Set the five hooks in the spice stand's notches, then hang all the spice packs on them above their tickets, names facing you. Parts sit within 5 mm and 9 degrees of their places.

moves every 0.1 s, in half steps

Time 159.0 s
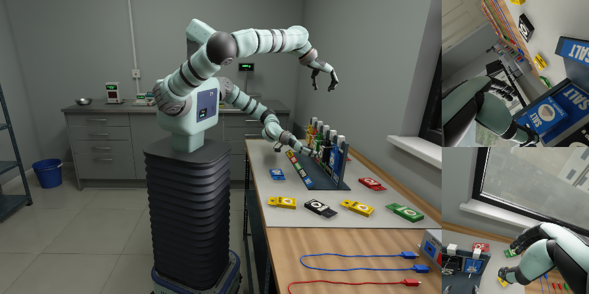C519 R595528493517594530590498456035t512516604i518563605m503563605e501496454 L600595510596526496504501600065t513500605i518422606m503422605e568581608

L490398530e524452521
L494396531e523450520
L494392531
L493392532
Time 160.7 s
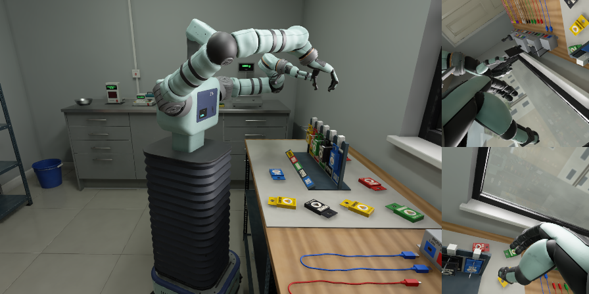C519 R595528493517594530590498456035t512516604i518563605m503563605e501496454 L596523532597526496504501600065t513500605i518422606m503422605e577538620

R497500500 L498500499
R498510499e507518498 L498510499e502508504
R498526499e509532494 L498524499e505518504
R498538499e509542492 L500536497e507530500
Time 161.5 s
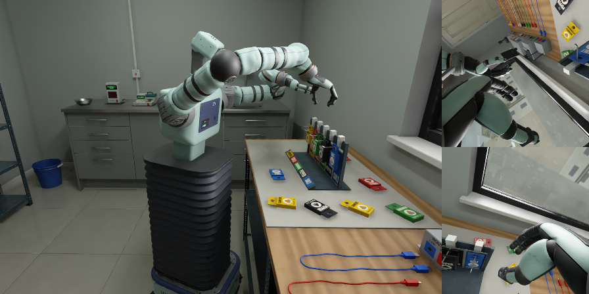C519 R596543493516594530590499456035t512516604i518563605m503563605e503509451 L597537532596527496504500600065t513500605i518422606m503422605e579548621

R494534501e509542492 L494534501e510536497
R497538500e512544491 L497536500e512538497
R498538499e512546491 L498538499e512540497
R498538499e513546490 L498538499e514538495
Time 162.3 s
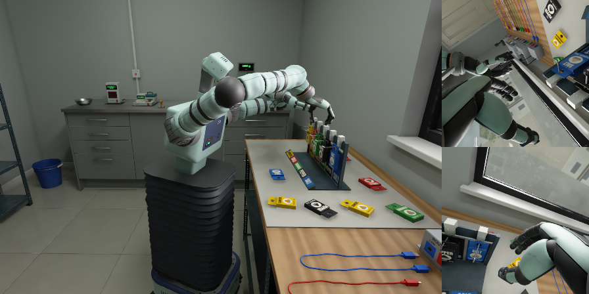C519 R596561493517594530590498456035t512516604i518563605m503563605e506528446 L597555532596527496504500600065t513500605i518422606m503422605e584563619

R494534501e513546490 L494534501e514536495
R494532501e513544490 L494532501e512530497
R494522501e512540491 L494522501498500499500e511524499
R493510502498500499500e509534494 L493510502e510516497
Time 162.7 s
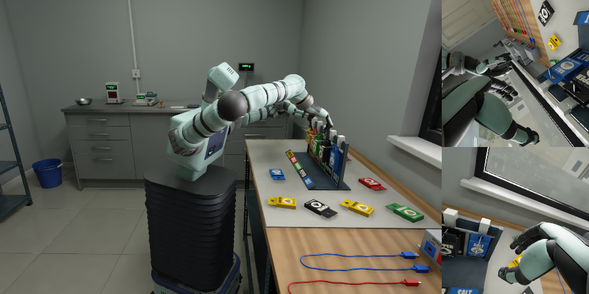C519 R595568493517594531590498456035t512516604i518563605m503563605e508537443 L597562532596527496504501600065t513500605i518422606m503422605e587569619

R493498502 L493498502e503502500
hold
hold
R494502501
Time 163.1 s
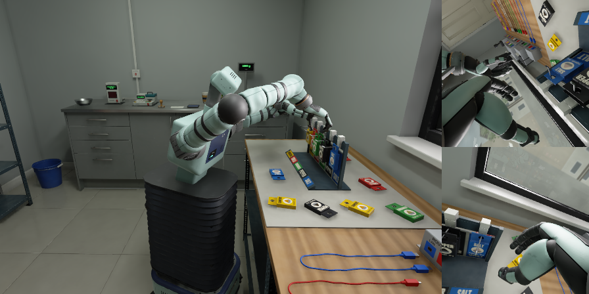C519 R595567493517594530590497456035t512516604i518563605m503563605e508538443 L596562532596526496504501600065t513500605i518422606m503422605e587569619

hold
R499502494 L503500500i500499500
R489502484500500497500 L515496504503496502500i500500499
R476504469498500493500 L533492510505492506500
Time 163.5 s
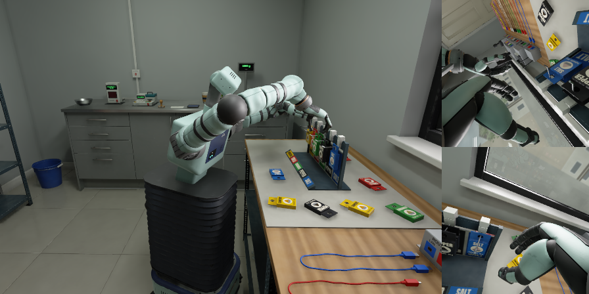C519 R594568492518594530590497456035t512516604i518563605m503563605e507538442 L598562533596527497503500600065t513500605i518422606m503422605e587569619

R463506446496500492500 L556488515507488513500
R452508428493500490500 L577488524509484517500
R446510416493500487500 L588490532511482521500
R444512412493500487500 L592494541512484524500
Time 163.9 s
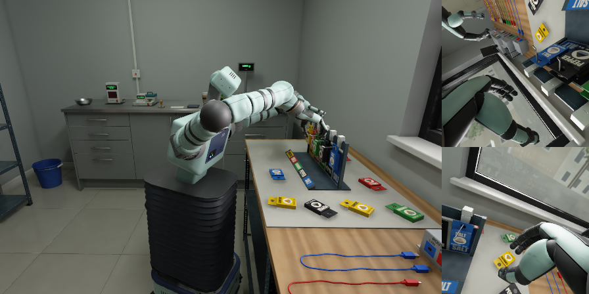C519 R586570480525593526589488457035t512516604i518563605m503563605e494542430 L611561537593537508494494600065t513500605i518422605m503422605e585568623

R441512412493500487500 L592502545512486527500
R443510413494500488500 L588510552511488529500
R443510413493500487500 L583516559508492529500
R443512413493500487500 L578524562505494529500
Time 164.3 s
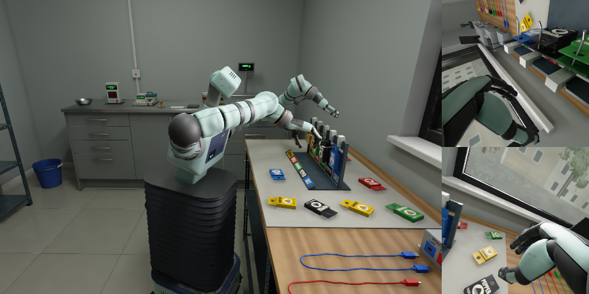C519 R573573458536591521587475458035t512516604i518563605m503563605e472550421 L633564550580557520487483598065t513500605i518422605m503422605e584569625

R443512413493500487500 L573534566504496531500
R443510413493500487500 L568540569504498531500
R445510417494500488500 L561546572501500528500
R450508427496500489500 L554552571498502529500
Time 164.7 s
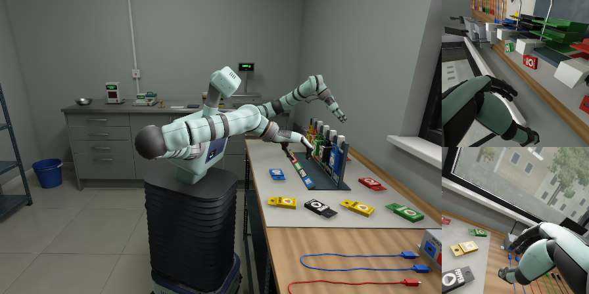C519 R561576438546587516584464459035t512516604i518563605m503563605e451557419 L648573565564573523491478597065t513500605i518422605m503422605e583571628

R464506445496500492500 L545558572497502528500
R477504465496500495500 L540562573495504526500
R488500483 L535566572493504525500
L528568572492504524500
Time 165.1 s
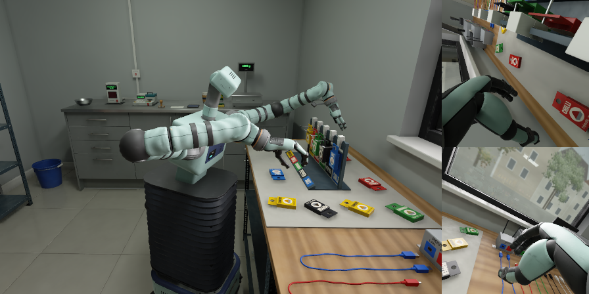C519 R556577429550586514582459460035t512516604i518563605m503563605e442559421 L657588581548586517498481598065t513500605i518422605m503422605e583576630

L520572573490504523500
R499498502 L515574572489502521500
L511574571487502520500
L503576568487502517500
